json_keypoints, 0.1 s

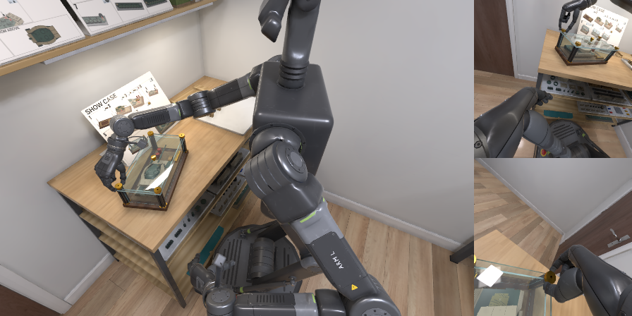R 548 74 128, 3 3 -100, 31 95 4, 12, tips 16 28 125, 16 65 126, 6 45 69, -10 42 62, -21 41 56. L 154 259 54, -21 -73 -66, -97 9 21, 96, tips 15 12 123, 21 -106 124, 4 -106 125, -13 -107 122, -28 -104 102. Base. Camera 43 551 804, 10 -71 -70, -99 -15 1
{"right": {"points": [544.8, 69.4, 247.9, 543.4, 58.4, 127.3, 553.5, 88.8, 128.7], "thumb": [16.1, 27.9, 124.7], "index": [15.5, 65.4, 125.7], "middle": [6.4, 44.6, 69.5], "ring": [-10.3, 41.8, 61.7], "little": [-21.4, 40.9, 56.3]}, "left": {"points": [179.3, 346.4, 132.6, 97.6, 264.6, 66.2, 210.5, 254.1, 41.6], "thumb": [15.1, 12.0, 123.1], "index": [21.1, -105.7, 124.2], "middle": [4.0, -106.2, 125.3], "ring": [-12.5, -106.9, 121.5], "little": [-28.1, -104.4, 102.2]}, "base": [0.0, 0.0, 0.000]}

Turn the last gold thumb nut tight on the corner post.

{"right": {"points": [543.8, 69.7, 248.3, 541.7, 56.3, 127.7, 553.3, 91.4, 129.3], "thumb": [15.2, 25.0, 124.6], "index": [16.5, 69.4, 125.7], "middle": [6.4, 44.5, 69.5], "ring": [-10.3, 41.8, 61.6], "little": [-21.7, 41.0, 55.6]}, "left": {"points": [179.0, 346.4, 132.7, 97.3, 264.6, 66.2, 210.2, 254.1, 41.7]}, "base": [0.0, 0.1, 0.000]}
